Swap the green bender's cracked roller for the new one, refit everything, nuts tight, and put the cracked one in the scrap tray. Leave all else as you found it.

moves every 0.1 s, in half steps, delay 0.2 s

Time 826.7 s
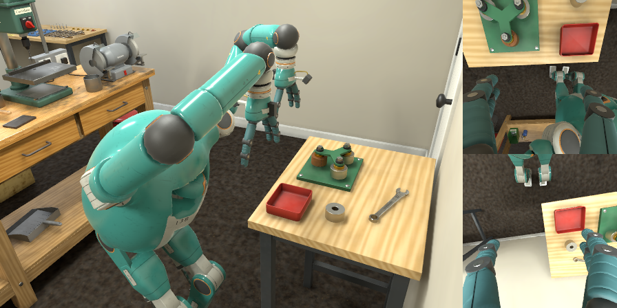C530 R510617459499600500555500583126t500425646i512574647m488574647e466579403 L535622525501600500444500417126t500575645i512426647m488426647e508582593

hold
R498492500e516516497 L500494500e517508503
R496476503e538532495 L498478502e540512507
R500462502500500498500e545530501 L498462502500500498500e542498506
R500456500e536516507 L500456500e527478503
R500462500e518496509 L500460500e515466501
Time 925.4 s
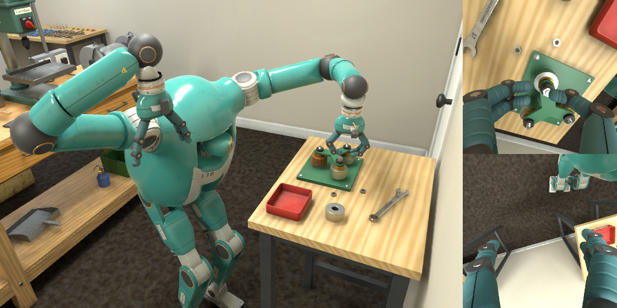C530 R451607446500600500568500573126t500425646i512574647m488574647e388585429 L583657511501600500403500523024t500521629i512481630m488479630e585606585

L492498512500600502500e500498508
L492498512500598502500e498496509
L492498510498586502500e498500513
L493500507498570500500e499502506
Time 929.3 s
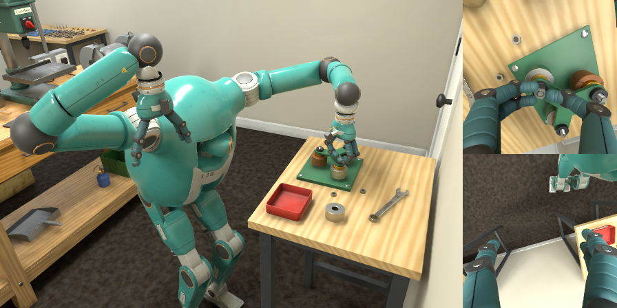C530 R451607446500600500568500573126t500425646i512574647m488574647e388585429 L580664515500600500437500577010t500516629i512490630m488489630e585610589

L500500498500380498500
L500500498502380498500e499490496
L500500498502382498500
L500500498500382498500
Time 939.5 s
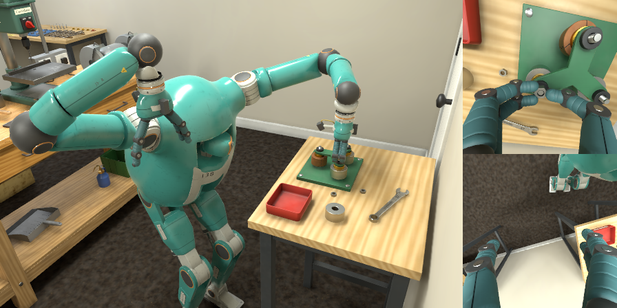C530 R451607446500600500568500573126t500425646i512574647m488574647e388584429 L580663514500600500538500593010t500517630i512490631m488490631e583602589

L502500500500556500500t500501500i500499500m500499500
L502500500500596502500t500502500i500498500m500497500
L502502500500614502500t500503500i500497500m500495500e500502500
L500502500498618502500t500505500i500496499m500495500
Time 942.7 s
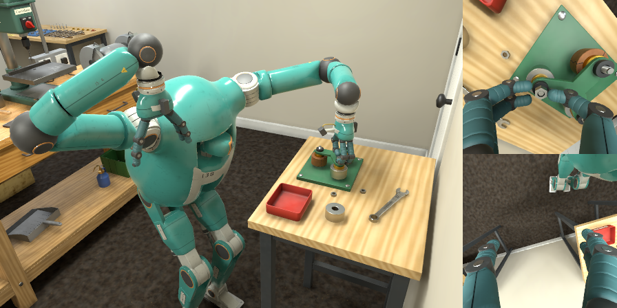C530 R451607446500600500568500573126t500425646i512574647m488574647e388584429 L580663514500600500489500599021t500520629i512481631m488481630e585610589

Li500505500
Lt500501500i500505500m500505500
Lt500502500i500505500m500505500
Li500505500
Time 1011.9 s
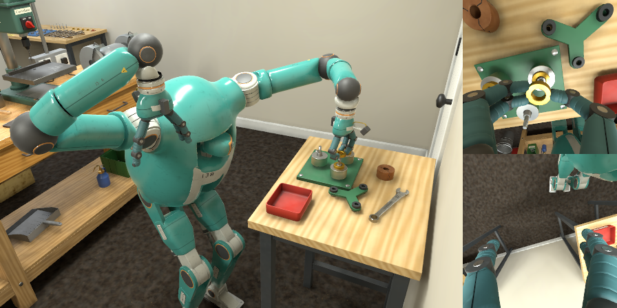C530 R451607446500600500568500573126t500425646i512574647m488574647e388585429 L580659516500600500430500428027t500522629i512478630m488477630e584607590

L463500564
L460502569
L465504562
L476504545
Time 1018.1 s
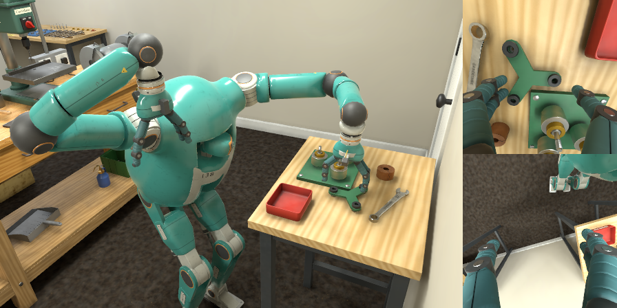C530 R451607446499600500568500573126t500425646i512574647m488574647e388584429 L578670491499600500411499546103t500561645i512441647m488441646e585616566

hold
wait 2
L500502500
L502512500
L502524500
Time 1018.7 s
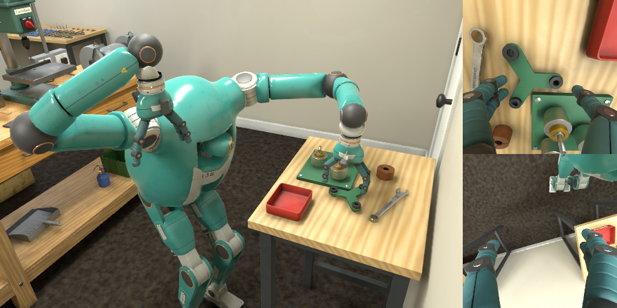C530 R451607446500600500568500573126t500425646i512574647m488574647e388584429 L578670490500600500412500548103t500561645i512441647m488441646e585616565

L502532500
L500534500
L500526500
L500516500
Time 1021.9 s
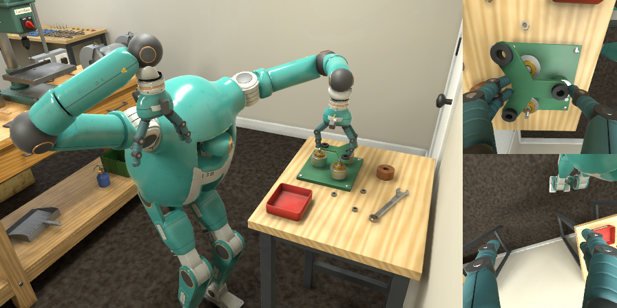C530 R451607446500600500568500573126t500425646i512574647m488574647e388584429 L576655524500600500413500549088t500553646i512448647m488449647e583605596

L498502521
L499508506
hold
L500500500
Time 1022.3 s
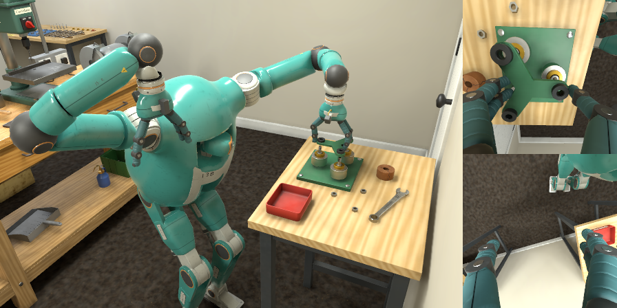C530 R451607446500600500568500573126t500425646i512574647m488574647e388584429 L575656532500600500413500550088t500553646i512448647m488449647e579603606

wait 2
L500500500502498500500
L498502500502496502500
L498504500
L500504500500498500500
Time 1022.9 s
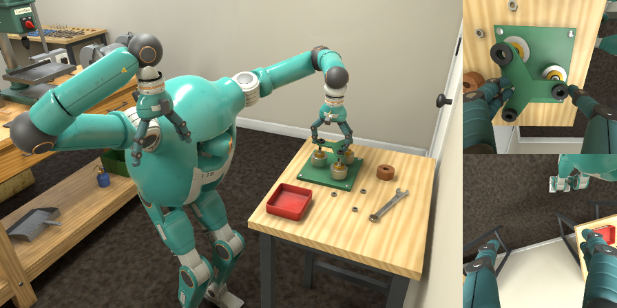C530 R451607446500600500568500573126t500425646i512574647m488574647e388584429 L575657532500600501413500549088t500553646i512448647m488449647e579604606

L500504500
L500506500
L500506500
L500504500
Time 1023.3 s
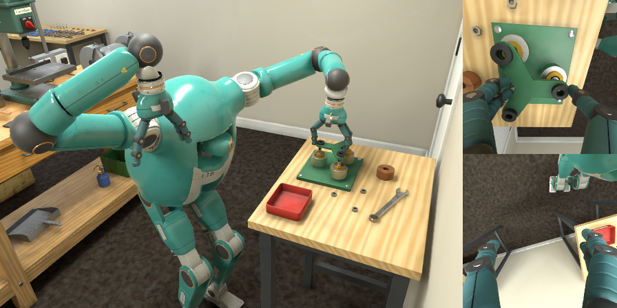C530 R451607446500600500568500573126t500425646i512574647m488574647e388584429 L575658532499600501412498548088t500553646i512448647m488449647e580604606

L500502500
hold
hold
hold
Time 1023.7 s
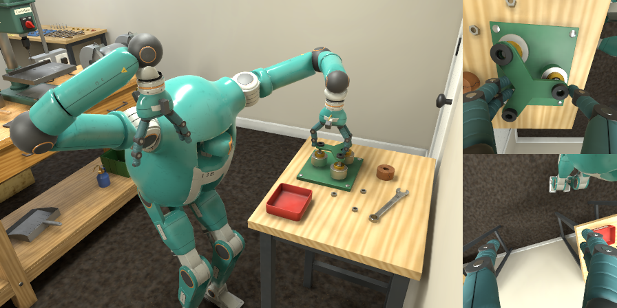C530 R451607446500600500568500573126t500425646i512574647m488574647e388584429 L575660532499600501412498548088t500553646i512448647m488449647e580605606

L500502500
L500506500
L500512500
L500514500
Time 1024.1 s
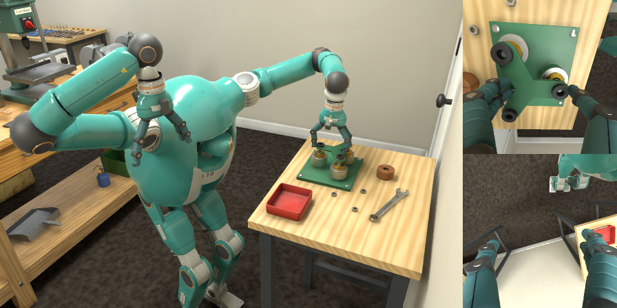C530 R451607446500600500568500573126t500425646i512574647m488574647e388584429 L575661532499600501412498548088t500553646i512448647m488449647e580605606

L500514500
L500512500
L500506500
hold
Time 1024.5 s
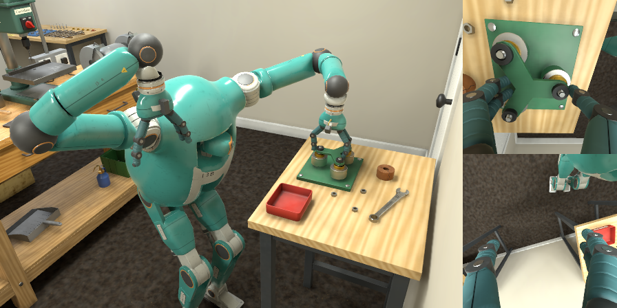C530 R451607446500600500568500573126t500425646i512574647m488574647e388584429 L575664532499600501412498548088t500553646i512448647m488449647e580606606

hold
L500502500t500488500i500509500m500509500
Lt500499500i500500501m500500501
Lt500501500i500498500m500498500
Lt500502500i500497500m500497500
Lt500503500i500497500m500497500
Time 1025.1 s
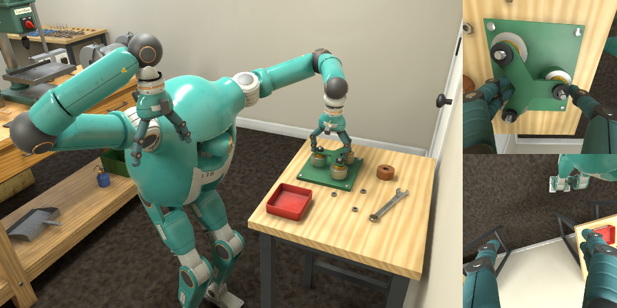C530 R451607446500600500568500573126t500425646i512574647m488574647e388584429 L575665532499600501412499548091t500555646i512446647m488448647e580606606

Lt500506500i500494500m500494500
Li500496500
Lt500503500i500498500
hold
Lt500499500
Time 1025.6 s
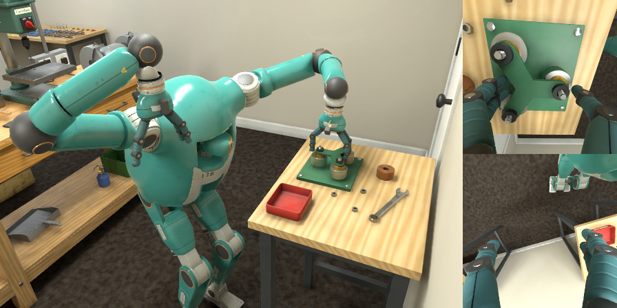C530 R451607446500600500568500573126t500425646i512574647m488574647e388584429 L575665532499600501412499548103t500561646i512441647m488441647e580606606

L500494500
L500482500
L500474500
L500472500
L500478500
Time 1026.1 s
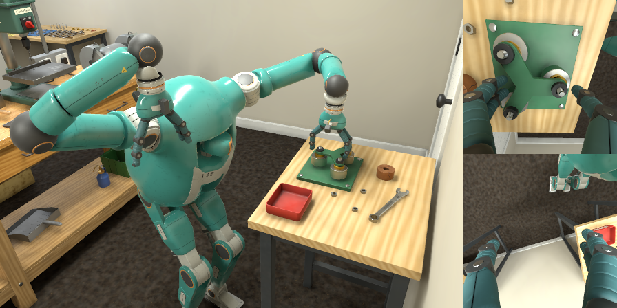C530 R451607446500600500568500573126t500425646i512574647m488574647e388584429 L575662532499600501412499548102t500560646i512441647m488441647e580606606

hold
L500498500
hold
hold
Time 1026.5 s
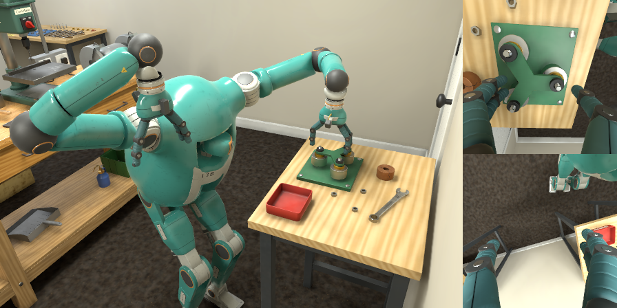C530 R451607446500600500568500573126t500425646i512574647m488574647e388584429 L575659532499600501412499548102t500560646i512441647m488441647e580605606

L500486500t500492500i500507500m500508500
L500474498t500488500i500511500m500511500
L498478488500498500500i500511500m500511500
L497490476t500493500i500511498m500512497
L495496452500494500500t500496500i500511493m500512492e515502450
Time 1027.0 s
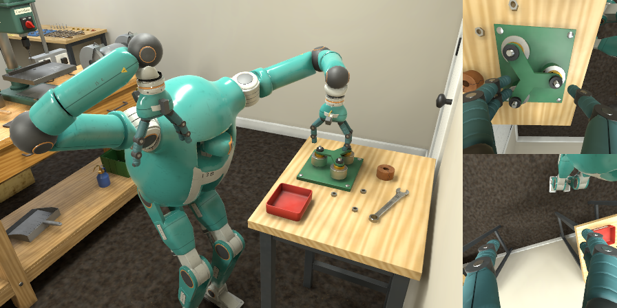C530 R451607446500600500568500573126t500425646i512574647m488574647e388584429 L575655531499600501412499547086t500552646i512448647m488449647e580604606

L494502428500492500500t500496499i500512488m500513487
L491516410500490498500t500494495i500512486m500512487
L491530402500488498500t500492492i500511490m500510491
L491550410500490498500t500491489i500511495m500510496
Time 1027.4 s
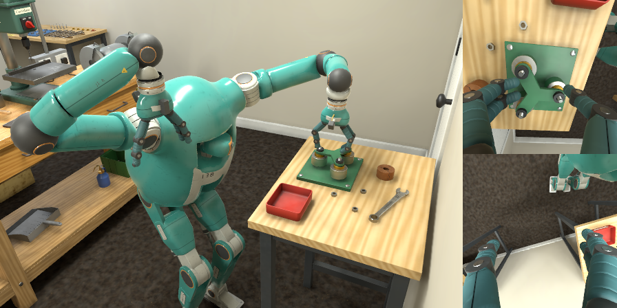C530 R451607446499600500568500573126t500425646i512574647m488574647e388585429 L574655519499600501410499543064t500546645i512464638m488465637e583605595

L493566422498490498500t500489488i500509498m500509499
L493576434498492498500t500491491m500505499
L494578446498494498500t500493496i500504500m500503500
L496566466t500495499i500502500
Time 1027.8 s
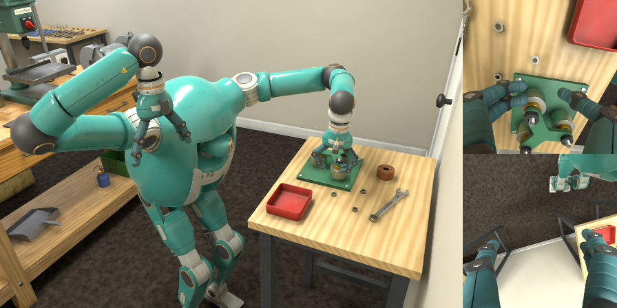C530 R451607446500600500568500573126t500425646i512574647m488574647e388585429 L572667500500600501407499536040t500533632i512476631m488476631e586612575

L500546488t500495500m500501500
L502524500t500495500
Lt500495499i500501499m500501499
Lt500494499i500503499m500503499
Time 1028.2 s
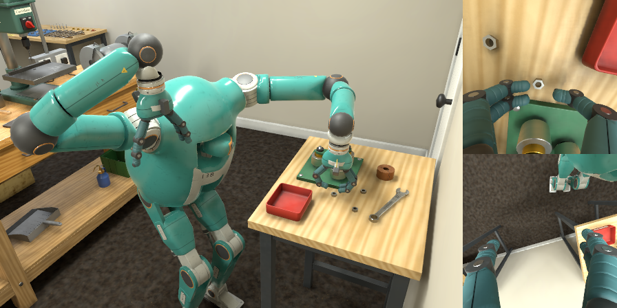C530 R451607446500600500568500573126t500425646i512574647m488574647e388585429 L571679494500600500406500534031t500526630i512478631m488478631e586620568

L500498500500498500500t500500499i500501500m500501500
Lt500500501i500499501m500500501
Lt500501501
L500500500500502500500m500499500
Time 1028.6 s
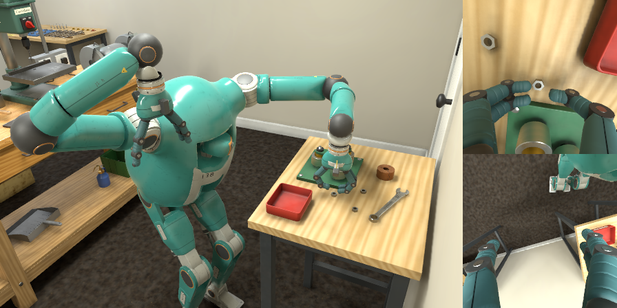C530 R451607446500600500568500573126t500425646i512574647m488574647e388585429 L571680494500600500406500533025t500522629i512480630m488480630e586620568

L500502498500510500500e500494498
L502504498500520500500
L501506496500528500500
L499508496500528500500
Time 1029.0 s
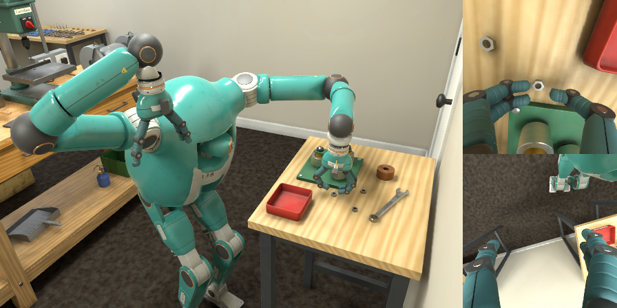C530 R451607446500600500568500573126t500425646i512574647m488574647e388585429 L571680494500600500408500538027t500522630i512478631m488479631e586620568

L500512498500522500500
L502516500500516500500
L502518500
L500516500
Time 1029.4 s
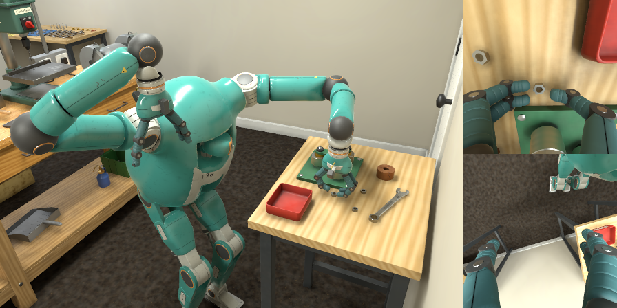C530 R451607446500600500568500573126t500425646i512574647m488574647e388585429 L571682494500600500416500555027t500522630i512478631m488478630e586621567

hold
hold
Lt500495500i500504500m500504500
Li500505500m500505500
Lt500495500
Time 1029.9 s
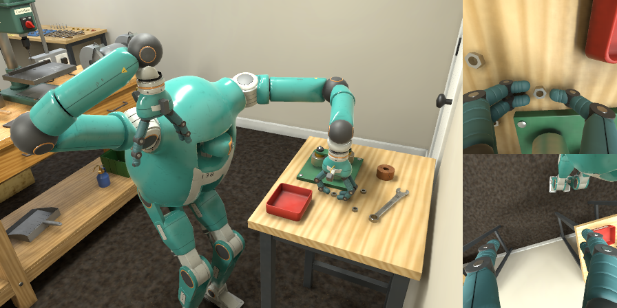C530 R451607446500600500568500573126t500425646i512574647m488574647e388585429 L571684493500600500417500556027t500522630i512478630m488478630e586622567

Lt500497500i500505500m500505500
Lt500498500i500505500m500505500
Lt500498500m500505500
Lt500497500i500504500m500505500
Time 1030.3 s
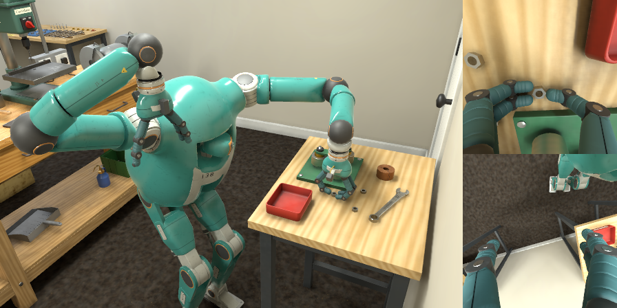C530 R451607446500600500568500573126t500425646i512574647m488574647e388585429 L571684494500600500417500556017t500517630i512483630m488483630e586622567

Lt500501500i500500501m500505500
Lt500501500m500501500
Lt500498498i500502499m500501499
Lt500495497i500503498m500502498
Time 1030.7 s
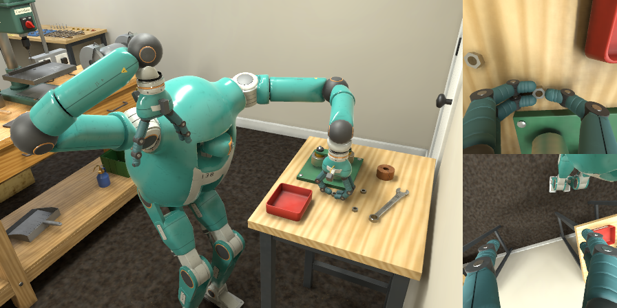C530 R451607446500600500568500573126t500425646i512574647m488574647e388585429 L571684494500600500417500556011t500516630i512487631m488488631e586622567

Lt500494497i500504498m500503498
Lt500496499i500503499m500502499
Li500504499m500503499
hold
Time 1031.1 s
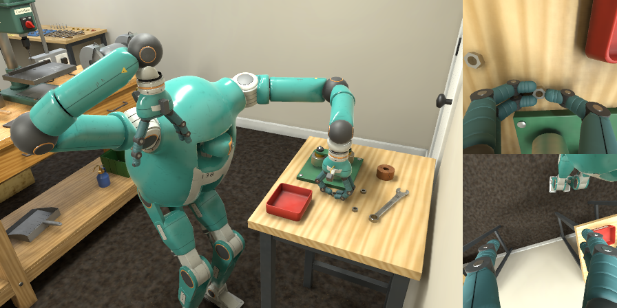C530 R451607446500600500568500573126t500425646i512574647m488574647e388585429 L571684494500600500417500556010t500515628i512487630m488489630e586622567

hold
L500486500t500495498i500505498m500504498
L500472500500496500500
L499464504500482500500t500496499i500504498m500503499
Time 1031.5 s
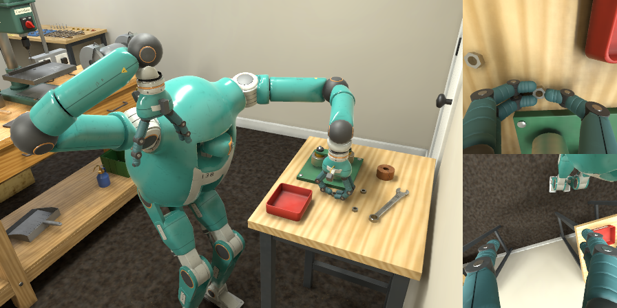C530 R451607446500600500568500573126t500425646i512574647m488574647e388585429 L571684494500600500417500556010t500515629i512487630m488489630e586622567

L498464511500464500500
L499456518500442500500
L498450523500424500500t500497498m500503498
L497446525500416500500e499464527
